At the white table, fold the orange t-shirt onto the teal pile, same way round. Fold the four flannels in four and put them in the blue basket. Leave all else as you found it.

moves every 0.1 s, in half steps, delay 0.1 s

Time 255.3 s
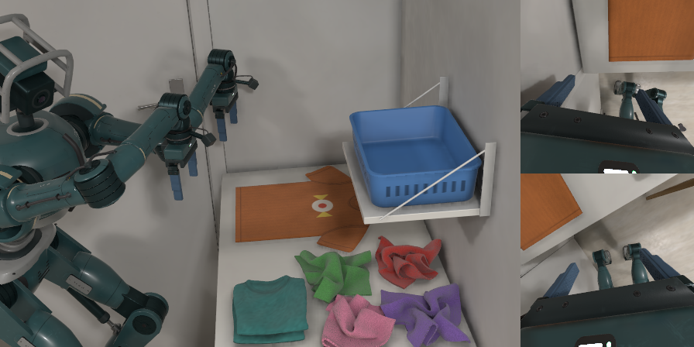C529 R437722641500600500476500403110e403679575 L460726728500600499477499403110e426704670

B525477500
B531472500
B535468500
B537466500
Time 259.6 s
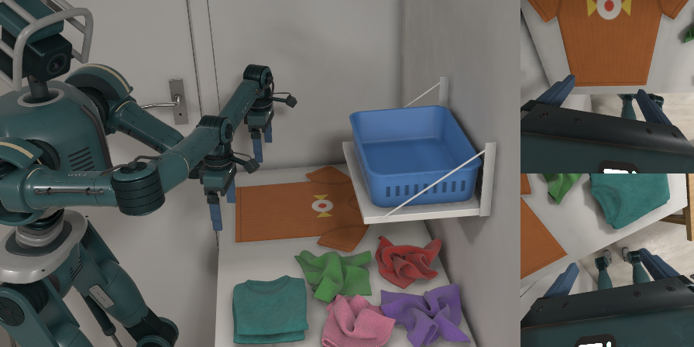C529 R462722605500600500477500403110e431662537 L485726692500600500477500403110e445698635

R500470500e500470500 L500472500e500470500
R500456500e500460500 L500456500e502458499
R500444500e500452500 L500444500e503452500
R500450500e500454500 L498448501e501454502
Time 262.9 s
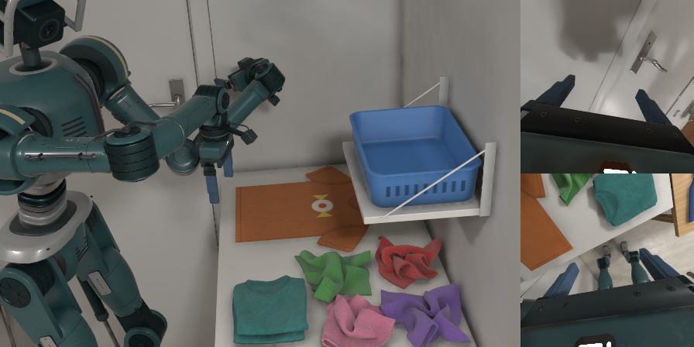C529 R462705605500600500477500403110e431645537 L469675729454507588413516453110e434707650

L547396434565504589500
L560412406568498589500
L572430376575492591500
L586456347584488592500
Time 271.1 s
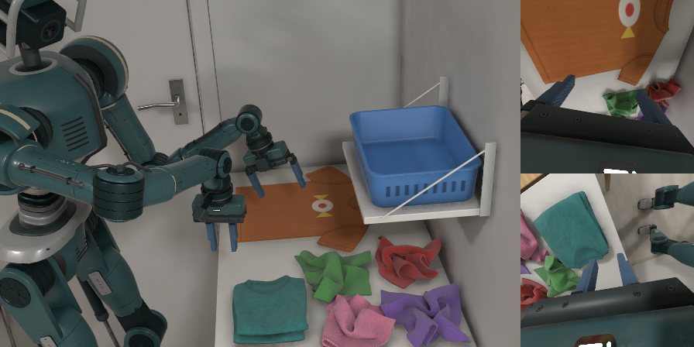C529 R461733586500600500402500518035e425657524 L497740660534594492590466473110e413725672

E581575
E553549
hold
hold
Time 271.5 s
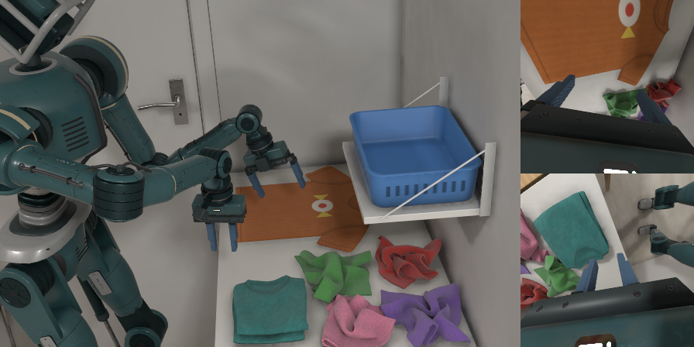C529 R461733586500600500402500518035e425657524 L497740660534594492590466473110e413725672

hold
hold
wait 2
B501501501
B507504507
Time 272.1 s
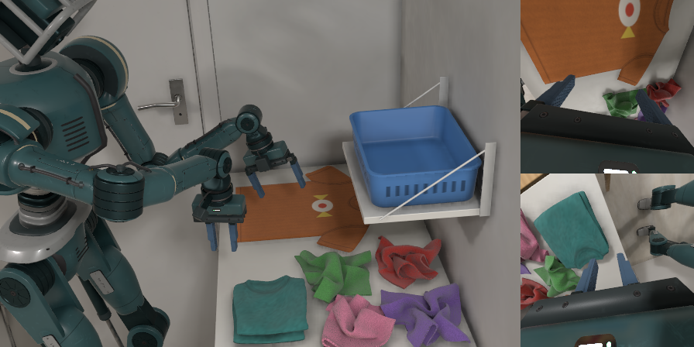C529 R461733587500600500402500517035e425657525 L497740660534594492590466473110e413725672

L500500500 B519511518
B532518531
B543525541
B549529548
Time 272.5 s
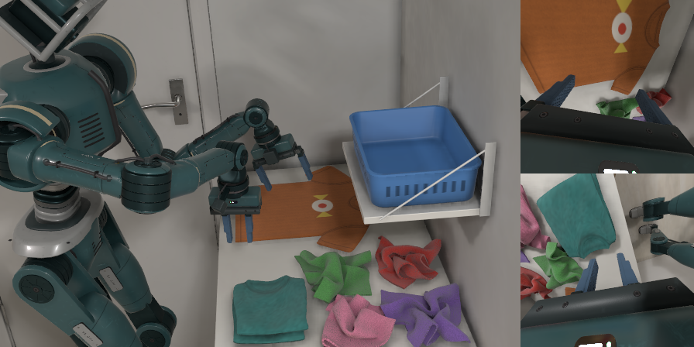C529 R480733601500600500400500508035e445657534 L508740678534594495592466482110e422725680

B553531552
B554532554
B551530550
B544526544
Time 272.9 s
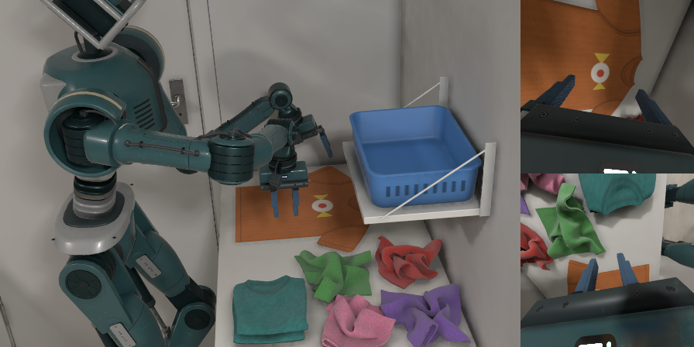C529 R503733625500600500400500495035e482657556 L521740705534594500594466494110e437725697

B536521536
B524514524
B512506512
hold
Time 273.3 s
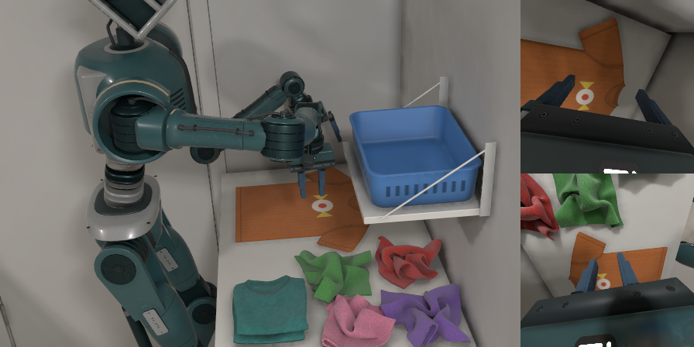C529 R515733640500600500401500487035e499657570 L527741721534594502594466501110e443725707

hold
hold
hold
hold
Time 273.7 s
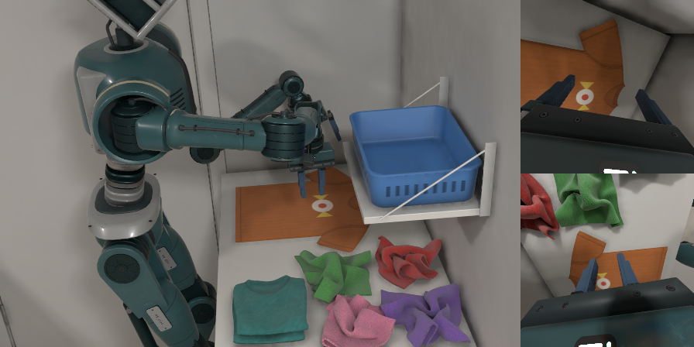C529 R515733639500600500401500487035e499657569 L527740720534594502594466501110e443725706

R500500500
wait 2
Re498510496
Re495538492
Re491562491
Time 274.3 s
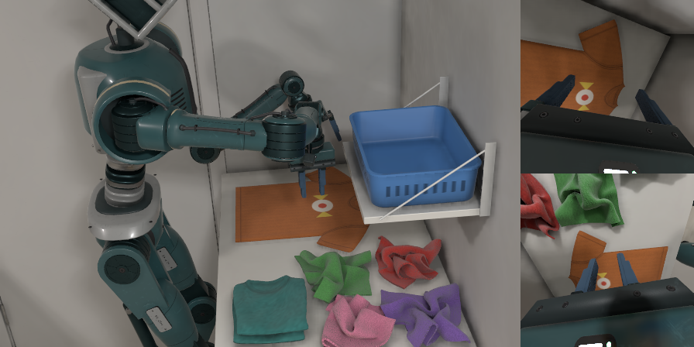C529 R515733640500600500401500487035e498660569 L527740721534594503594466501110e443725706

Re486572493
Re482574495
Re480574499
Re478572504
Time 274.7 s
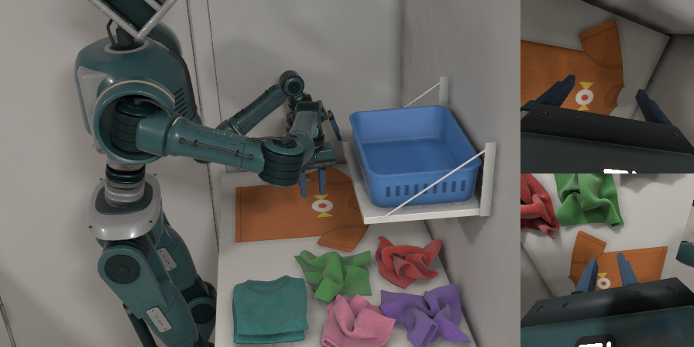C529 R515733640500600500401500487035e495676567 L527740721534594503594466501110e443725706

Re475570510
R500500500e473570514
Re473566518
Re470564524
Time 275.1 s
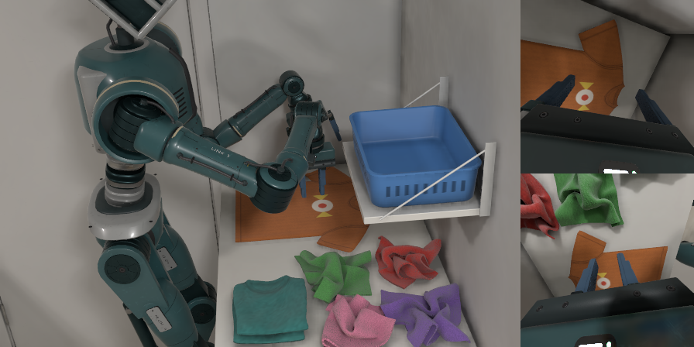C529 R515733639500600500401500487035e490690570 L527740721534594503594466501110e443725706

Re474550522
hold
hold
hold
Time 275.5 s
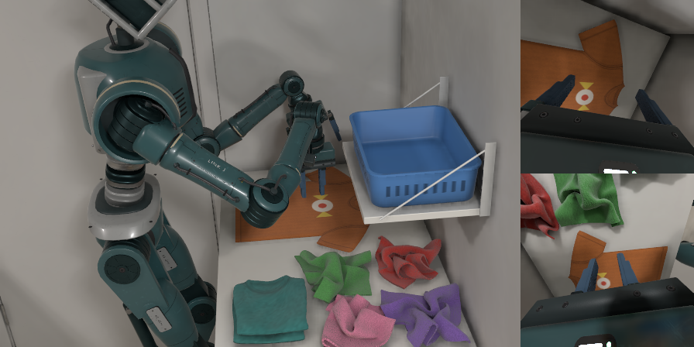C529 R515733640500600500401500487035e486696573 L527740721534594503594466501110e443725706

R504516506500502500500e504496500 L504508504500500504460
R507536513500504500500e506494502 L507516511499500508460
R515558519500506500500e501502514 L513528517499500512460
R520570525500508500500 L517538521499500514460
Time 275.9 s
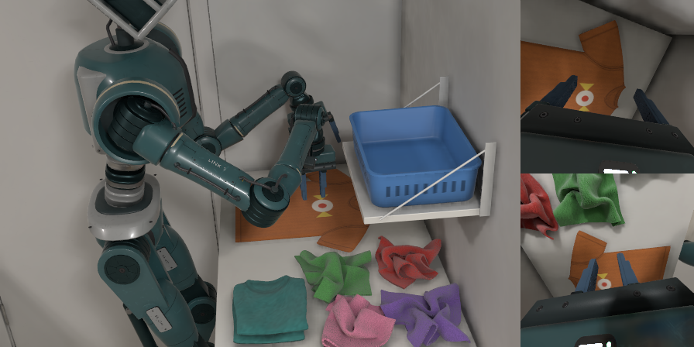C529 R517740642500600500401500489035e487696574 L528743722530596502596470501089e446724708

R528576528500510500500 L520546523497500516460
R536576525500510500500 L520550523497500518460
R545572521502508500500 L522552524499500520465
R551568519502508498500 L524556524499500520500
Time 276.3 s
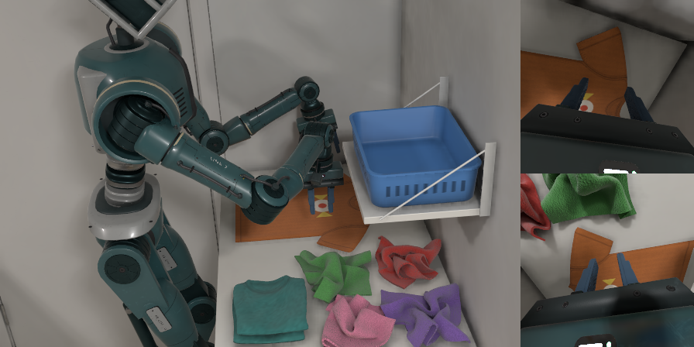C529 R524756647499600500400499496035e486698583 L533754727517599501599483502053e453720711

R559560516 L527560522499500520500
R565552512 L525560522501498520500
R560538508 L519550517501500516500
R544524507 L513536511499500512500
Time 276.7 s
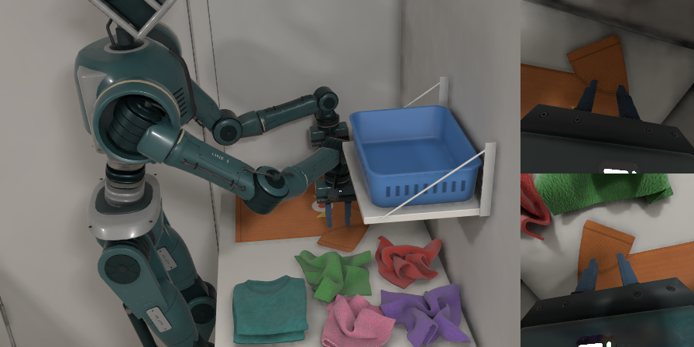C529 R535766650500600500400500498035e487697594 L537765731504600500600496502036e463713714

R524512504 L506520504
hold
R502500500500500500500
hold
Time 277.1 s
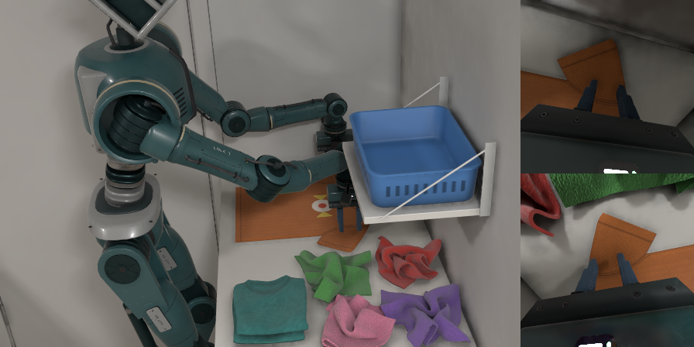C529 R539768650500600500400500498035e488695598 L538768732500600500600500502036e465711715

hold
hold
R500502500 L500502500
R500506500 L500506500
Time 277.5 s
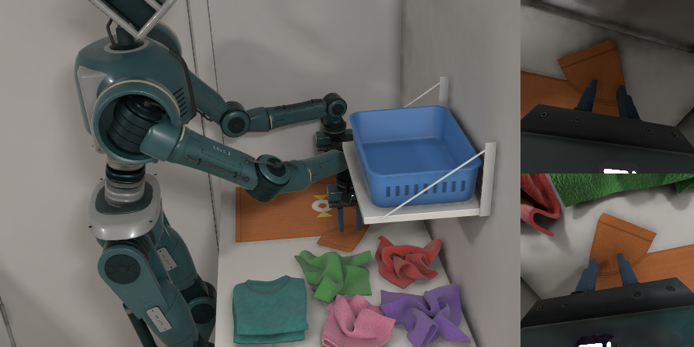C529 R539768650500600500400500498035e488695598 L538768732500600500600500502036e465711715

R500508500 L500508500
R500508500 L500506500
R500506500 L500506500
R500506500 L500506500
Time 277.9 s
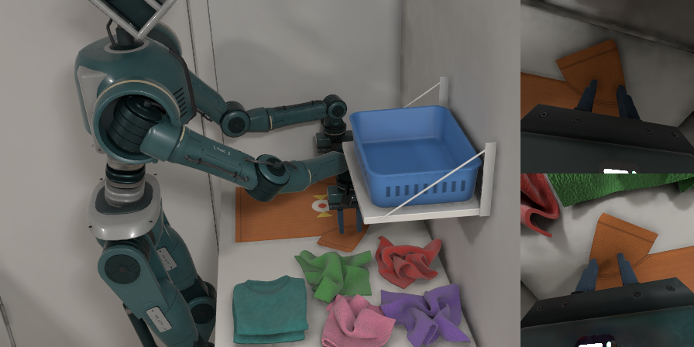C529 R539770650500600500400500498035e487696599 L538770732500600500600500502036e465711715

R500508500 L500508500
R500508500 L500508500
R500506500 L500506500
R500506500 L500506500
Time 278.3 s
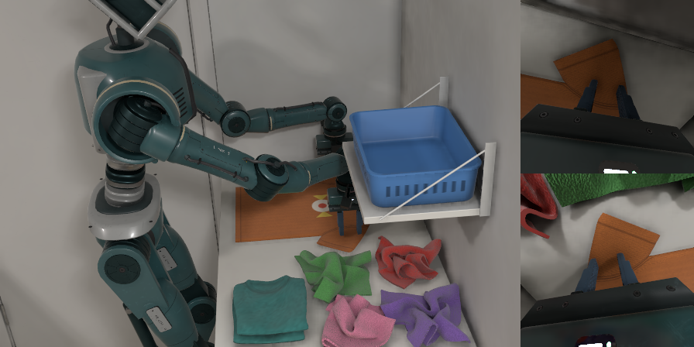C529 R539771650500600500400500498035e487696600 L538771732500600500600500502036e465710715

R500508500 L500506500
R500508500 L500508500
R500506500 L500508500
R500506500 L500506500
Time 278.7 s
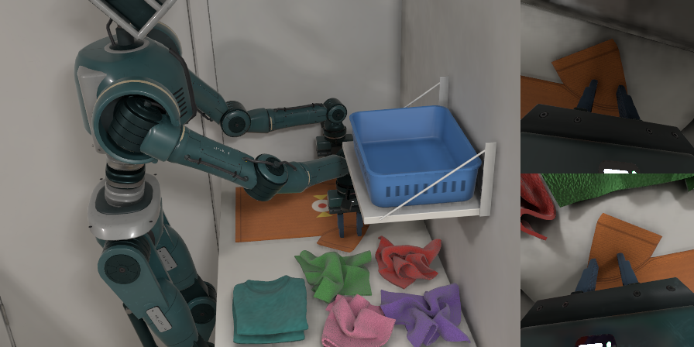C529 R539773650500600500400500498035e487696601 L539772732500600500600500502036e466710715

L500506500
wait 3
R500502500
R500504500
R500506500 L500508500
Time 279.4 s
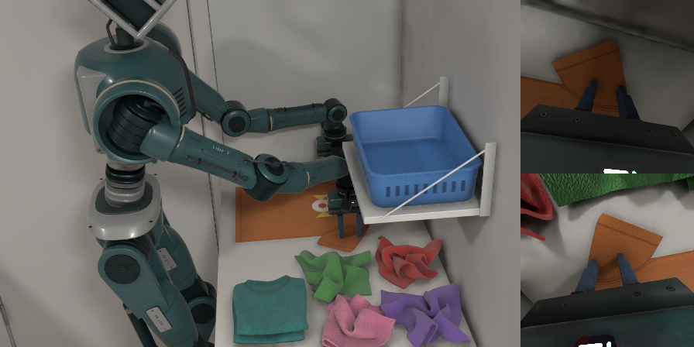C529 R539773650500600500400500498035e487696601 L539772732500600500600500502036e466710715

R500508500
R500510500
R500508500
hold
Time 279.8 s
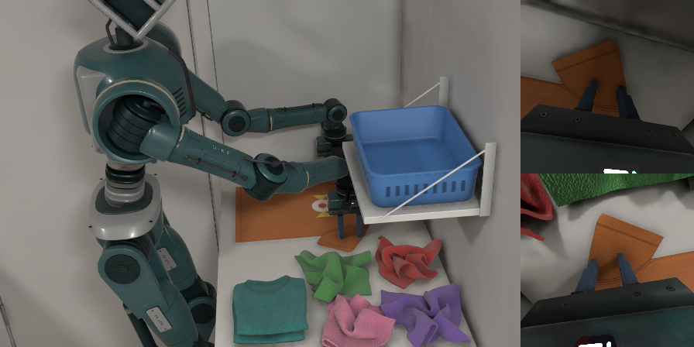C529 R539773650500600500400500498035e487696602 L539772732500600500600500502036e466710715

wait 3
R500506500500500500497 L498508500500500500497
hold
R500508500500500500497
L498508500500500502497
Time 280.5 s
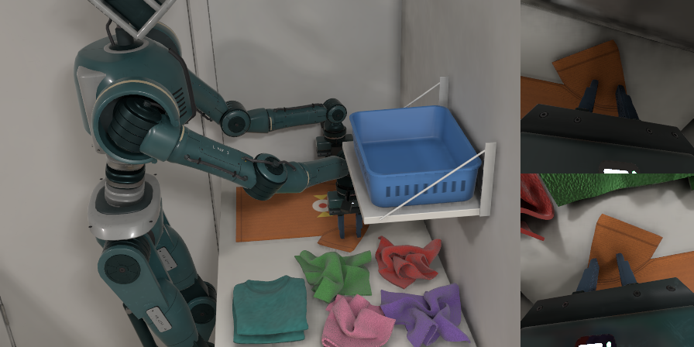C529 R539773650500600500400500498031e487696601 L539772732501600500600499502030e465710715

R500506500500500500497
L500508500500500502497
R500508500500500500497
L498508500500500500497
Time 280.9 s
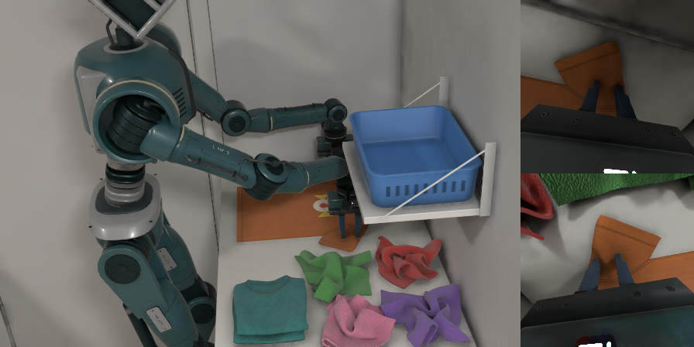C529 R539773650500600500400500498026e487696602 L539772732500600500600500502028e466710715

R500508498500500500497
R500506498 L498508500500500500497
R500506498500500500497 L498510500
R500508498 L498510500500500502497
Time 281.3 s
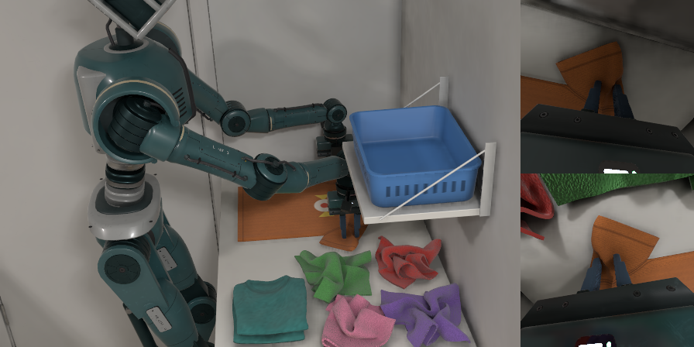C529 R539773650500600500400500498020e487696601 L539772732501600500600499502022e466710715

R500508498500500500497 L498508500
L498508500500500502497
R500508498498502500497
L498510500500500500497
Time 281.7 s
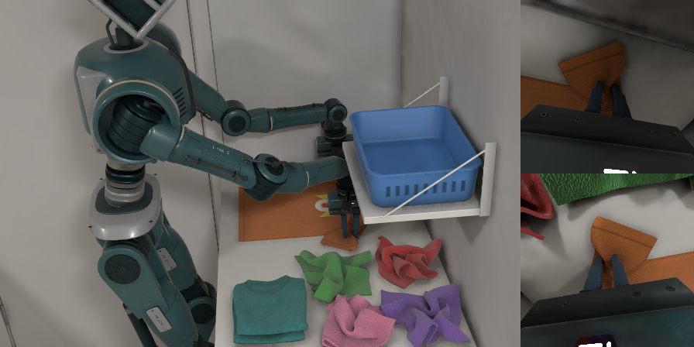C529 R539773650500600500400500498015e487696601 L539772732500600500600500502017e466710715

R500508498500500500497
L498508500500500500497
R500508498500500500497
L498508500500500502497
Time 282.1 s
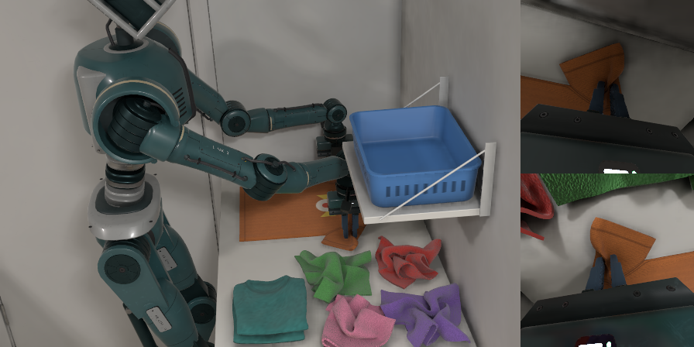C529 R539773650500600500400500498010e487696601 L539772732501600500600499502012e466710715

R500508498500500500497 L498510500
L498510500500500502497
R500508498500500502497 L498508500
hold
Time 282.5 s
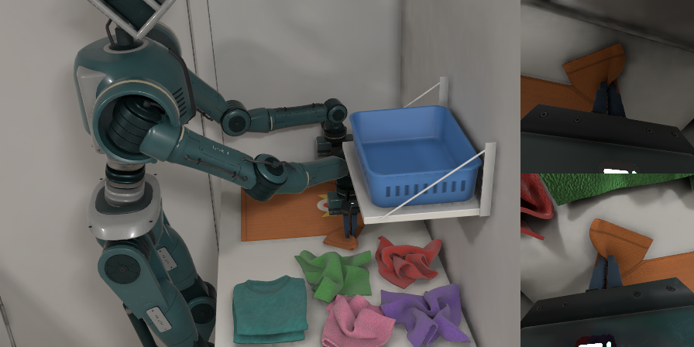C529 R539773650500600501400500498003e487696601 L539772732500600500600500502004e466710715

hold
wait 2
R500506498498500500507 L498510500
hold
R500508498
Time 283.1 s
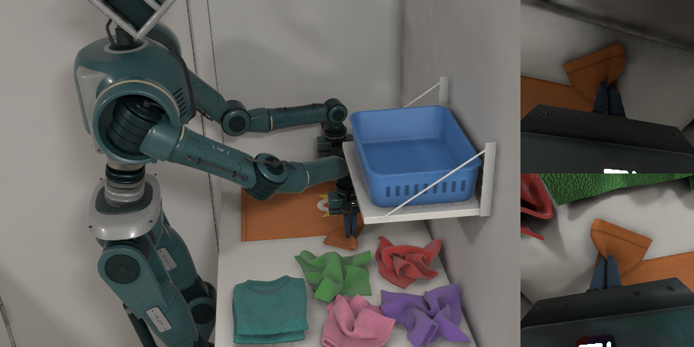C529 R539773650500600500400500498004e487696602 L539772732500600500600500502004e466710715

L498508500
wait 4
L498510500
hold
hold
hold
L498508500
hold
hold
R496492500500502500490 L492498497
R492478499 L486484495500500500500
R484458501500500496500 L476464496500500496500
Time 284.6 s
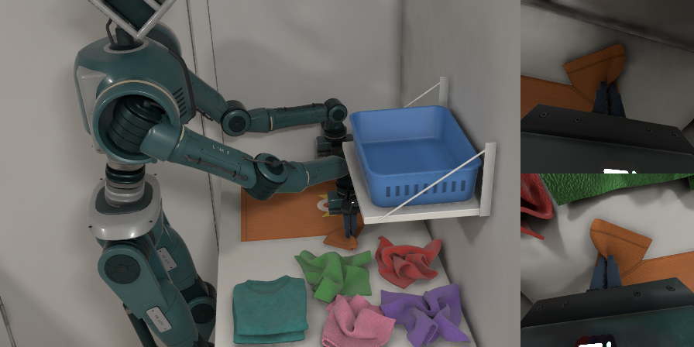C529 R538772650500600500400500498003e487696599 L538772732500600500600500502004e464712715

R474444500499500492500 L468448498501500492500
R464442500499500488500 L458446497501502488500
R460446499501500486500 L458448497501502486500
R462446499501500484500 L464446500499500484500
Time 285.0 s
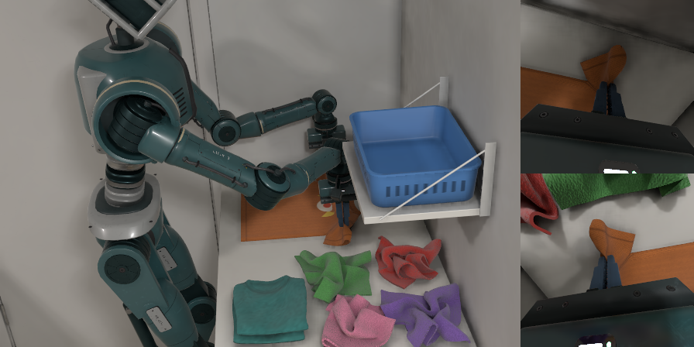C529 R533761650507600500400507498003e487697587 L531762731507600500600493501004e453719713

R470440500499500482500 L472438500499500482500
R482436501499500478500 L482434499499500478500
R490432499500500476500e504494476 L490432499502500476500
R494430498500500474500 L496430500502500474500
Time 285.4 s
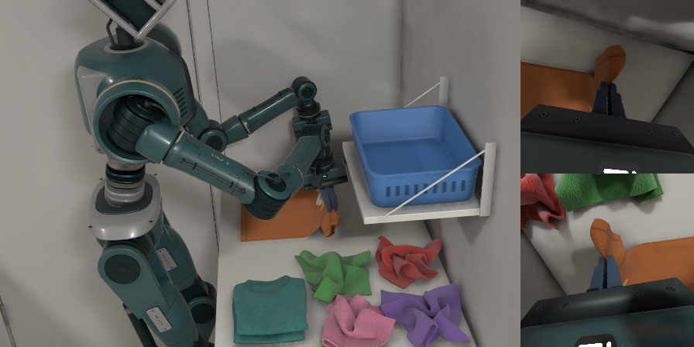C529 R527747650524597500403524498003e488696580 L525747731524597501597476502004e446724712

R498430500500500474500 L500430500500500474500
R502428500500500474500 L502430500500500476500
R504428500500500476500e517466491 L504428500500500476500
R508428501499500478500e527446490 L508428501499500478500
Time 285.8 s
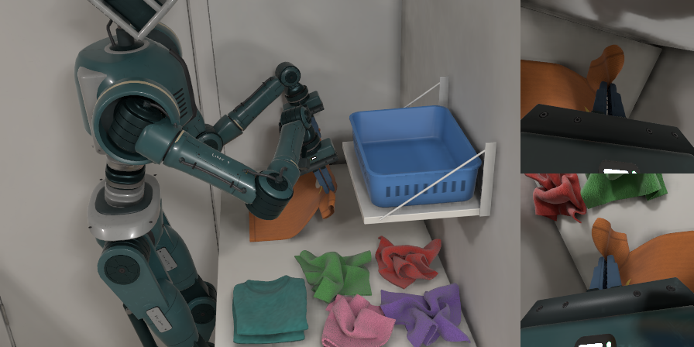C529 R527733650540592501408540498003e490692577 L525734731539592501592461501004e444724711

R512428501499500480500e531436492 L514430501499500480500
R518428501499500480500e526442496 L520430499501500480500
R522430499501500482500e518454497 L522430499501500480500
R526430500501500482500e518446497 L528430500499500480500
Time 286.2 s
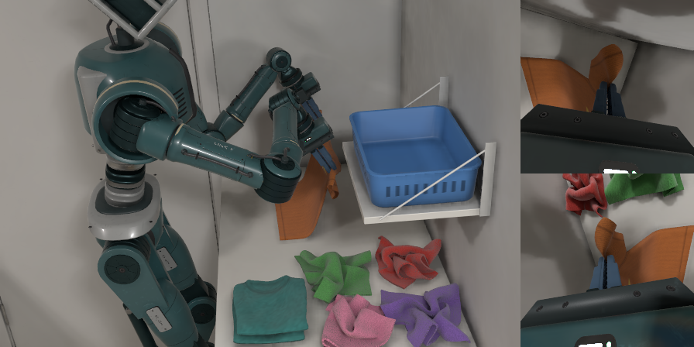C529 R530717650554584501416554499003e495680576 L529717731554584501584446501004e448723711

R532432500501500480500e518442499 L532432500499500480500
R538436501499500478500 L538436501499500480500
R544440501499500480500 L544440501501500480500
R550446501501500484500 L550448501501500484500
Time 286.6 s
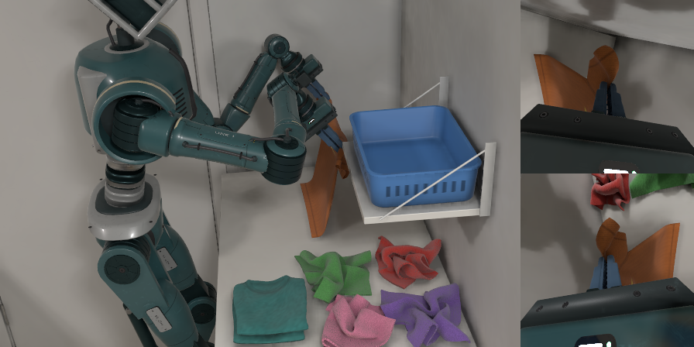C529 R537705650564577501423564499003e498670575 L535705731564577501577436501004e455719711

R556454502501500488500 L556456502501500488500
R562464500501500492500 L562464502501500492500
R566468500501500492500 L564468502501500492500
R566474500501500492500 L566474500500500494500e536468508
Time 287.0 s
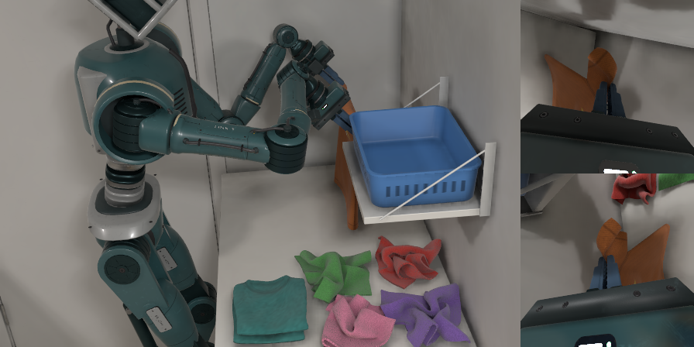C529 R551695651570571501429570499003e499665577 L549695732570571502571430501004e464712712

R568476503 L566478500500500494500
R568482503500500494500 L568484501500500494500
R566488500500500494500 L566488502498500494500
R556494500500500494500 L556492502500500494500
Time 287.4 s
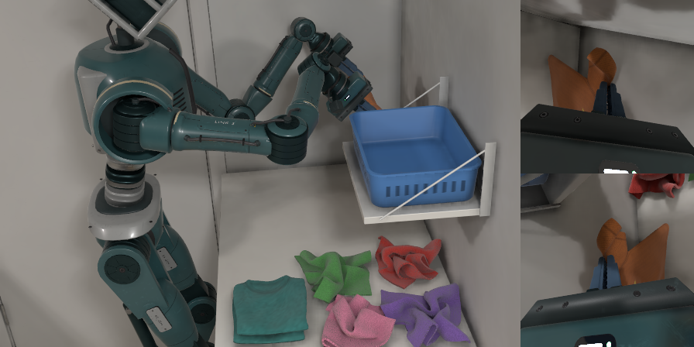C529 R565691651573568501432573499003e500662580 L563691732573569501569427501004e471705713

R540496501 L538496501
R522498499 L520498499
hold
L500500500
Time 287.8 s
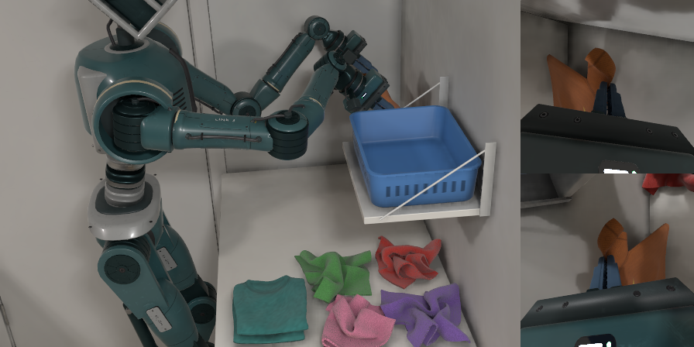C529 R571691651574567501433574500003e501662582 L569691732574567502567426501004e474703713

hold
hold
hold
hold
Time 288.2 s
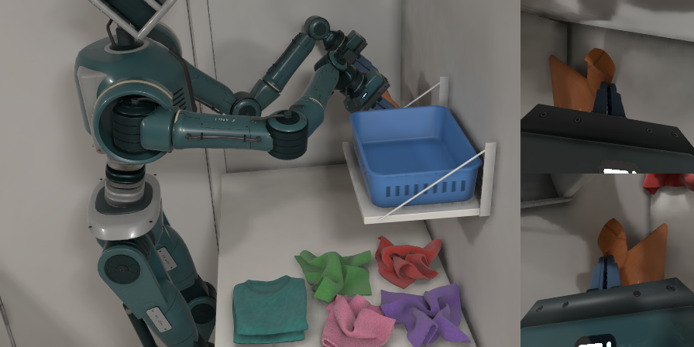C529 R570691651574567501433574500003e501662582 L568691732574567502567426501004e473703713

hold
hold
hold
hold
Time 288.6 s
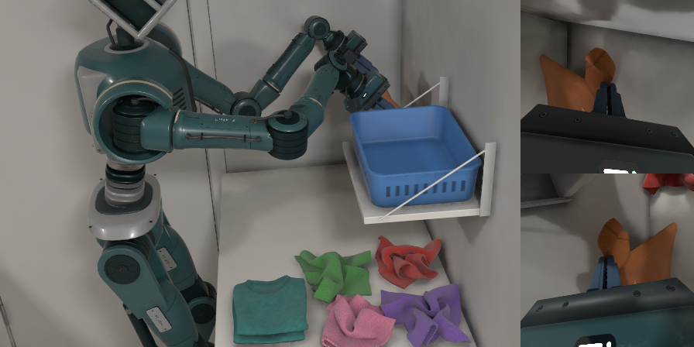C529 R570691651574567501433574500003e501662582 L568691732574567502567426501004e473703713

hold
hold
hold
hold
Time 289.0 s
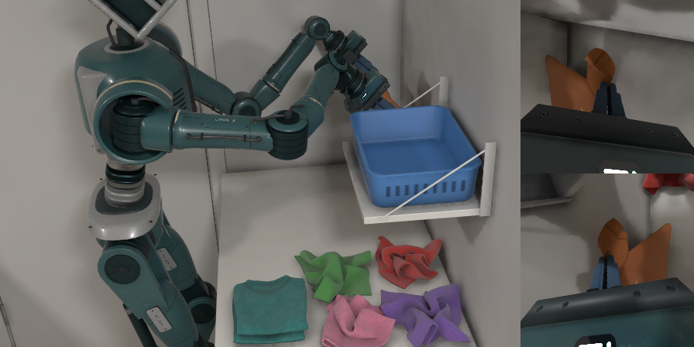C529 R570691651574567501433574500003e501662582 L568691732574567502567426501004e473703713

hold
R488506499 L488506497
R474514496500498502500 L476512494498500502500
R459524491498498504500 L461522491498498504500
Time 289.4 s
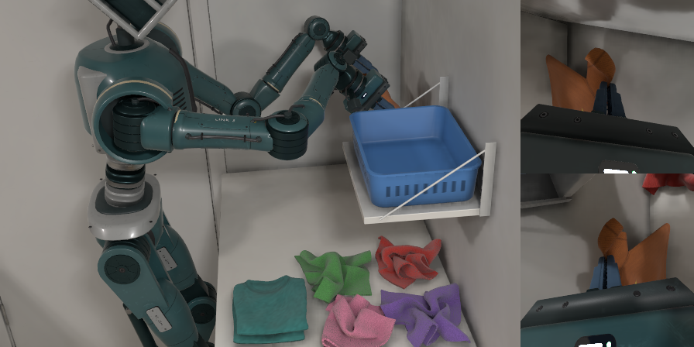C529 R568692651574568502432574499003e500663580 L566692732574568501568426501004e472705713

R449530488498500506500 L451528491500498506500
R444536492499500508500 L445536490499500508500
R444538494499500510500 L444536494499500510500
R444540496499500512500 L444538496499500510500
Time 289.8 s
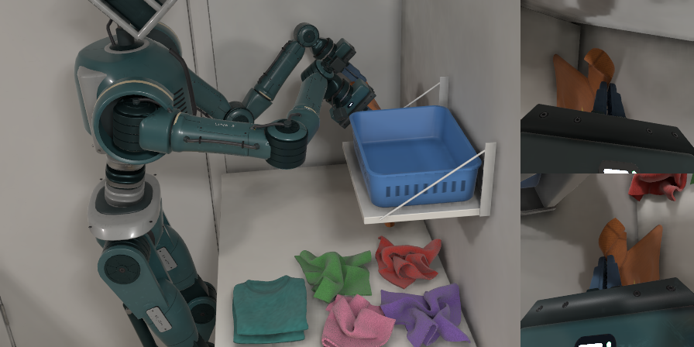C529 R558698649571571502429571498003e499666576 L557698730571571501571429502004e465712711

R444542496499500512500 L444540496499500512500
R446542496499500512500 L446542496499500512500
R448542498499500512500 L448544496499500512500
R448544498499500512500 L448544498501500512500
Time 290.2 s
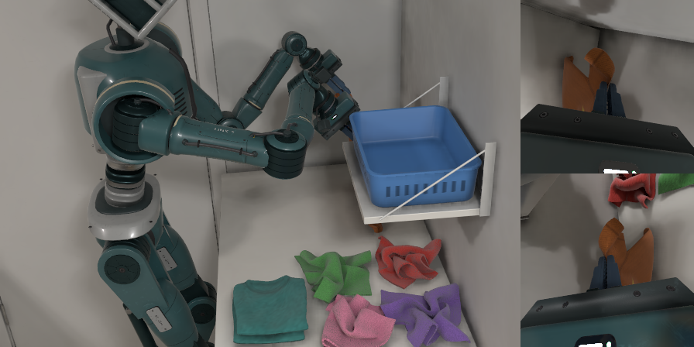C529 R546708648564577501423564498003e498671574 L544707729564577501576436502004e457717710

R448544498499500512500 L448544498501500512500e460524503
R448544496499500510500 L448544498499500512500
R450546497501500512500 L448546498499500512500
R450546499501500512500 L448546498499500512500
